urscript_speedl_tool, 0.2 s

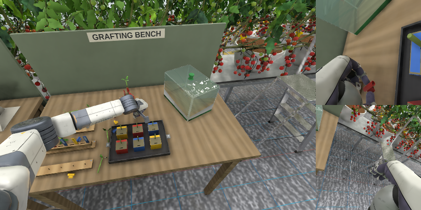R 588 252 118, 0 100 0, 26 0 97, 96, tips 15 -12 123, 21 106 124, 4 106 125, -13 107 122, -28 104 102. L -107 638 565, -26 95 19, -60 0 -80, 7, tips 17 -29 107, 18 -58 108, 6 -44 67, -10 -41 59, -21 -41 54. Base. Head 15 45. Camera 663, 0 71 71, 100 0 0

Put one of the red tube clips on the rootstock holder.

speedl(in_tool([0.000, 0.000, 0.000, 0.00, 0.00, 0.00]), a=5) # right
rq_move(0) # right
set_thumb([0.000, 0.000, 0.000]) # right
set_index([0.000, 0.000, 0.000]) # right
set_middle([0.000, 0.000, 0.000]) # right
set_ring([0.000, 0.000, 0.000]) # right
set_little([0.000, 0.000, 0.000]) # right
speedl(in_tool([-0.002, -0.001, -0.011, 0.00, 0.00, 0.00]), a=5) # left
rq_move(242) # left
set_thumb([0.000, 0.000, 0.000]) # left
set_index([0.000, 0.000, 0.000]) # left
set_middle([0.000, -0.002, 0.005]) # left
set_ring([0.000, 0.000, 0.000]) # left
set_little([0.000, 0.000, 0.000]) # left
set_base([0.000, 0.000, 0.00])
set_head([0.00, 0.00])
